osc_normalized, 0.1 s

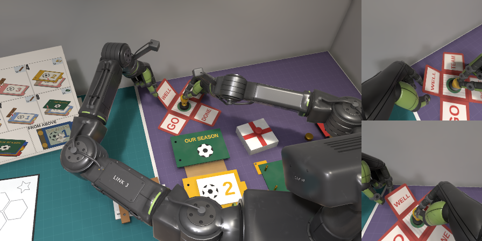R 533 276 60, -2 58 -82, 100 5 1, 0, tips 18 41 124, 17 50 125, 7 45 63, -10 43 56, -22 41 51. L 536 379 67, -23 -44 -87, -94 -12 31, 12, tips 15 -28 124, 15 -66 125, 7 -43 75, -10 -40 66, -21 -39 59. Base. Camera -201 242 885, 60 4 -80, 7 -100 0

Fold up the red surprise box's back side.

[0.000, 0.000, 0.000, 0.000, 0.000, 0.000, 1.00, 0.000, 0.000, 0.000, 0.000, 0.000, 0.000, 0.000, 0.000, 0.000, 0.000, 0.000, 0.000, 0.000, 0.000, 0.000, -0.023, -0.049, 0.016, -0.055, -0.030, -0.088, 0.76, 0.000, 0.000, 0.000, 0.000, 0.000, 0.000, 0.000, 0.000, 0.000, 0.000, 0.000, 0.000, 0.000, 0.000, 0.000, 0.000, 0.000, 0.000]
